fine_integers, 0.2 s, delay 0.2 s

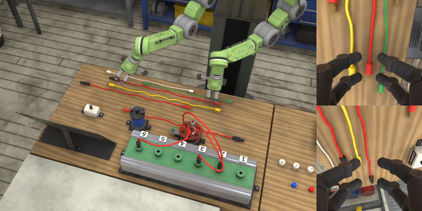R 457 -482 936, 8 -46 -88, 99 -9 14, 25, tips 19 -20 146, 18 20 146, -18 20 147, -18 -20 147. L 401 -31 877, 0 0 -100, -100 0 0, 22, tips 18 19 147, 18 -19 147, -18 -19 147, -18 19 147. Base. Camera 1533 69 2252, -58 -20 -79, -29 96 -2
45660,-48215,93568,20222,17943,-3528,2476,1861,-2031,14632,1842,2045,14643,-1842,2034,14683,-1842,-2013,14652,40070,-3092,87743,22141,-22232,-22,2237,1815,1912,14680,1842,-1925,14674,-1842,-1910,14671,-1842,1919,14665,0,0,0

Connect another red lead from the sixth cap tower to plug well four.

40511,-50342,92018,18099,17616,-6783,2488,1861,-2037,14630,1842,2032,14636,-1842,1977,14661,-1842,-1938,14641,40098,-3113,87726,22140,-22233,-23,2236,1814,1910,14683,1842,-1966,14679,-1842,-1952,14679,-1842,1909,14670,3,2,-2
